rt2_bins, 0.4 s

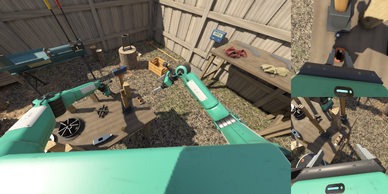R 627 -114 266, 23 60 -77, 94 -35 0, 110. L 740 292 18, 18 -37 -91, -90 -44 0, 28. Base. Camera 130 -3 783, 60 -2 -80, -4 -100 0

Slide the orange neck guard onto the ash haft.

0 128 128 128 128 128 128 0 128 128 148 128 128 128 254 128 128 128
